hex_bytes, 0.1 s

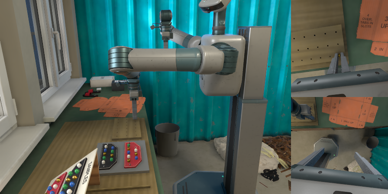R 127 201 1497, 0 100 0, 10 0 99, 128. L -75 499 1242, 0 100 0, -7 0 100, 11. Base. Camera 537, -1 29 96, 100 3 0

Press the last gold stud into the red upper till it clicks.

8008008008008008000008037E475B800800800FF7800800800
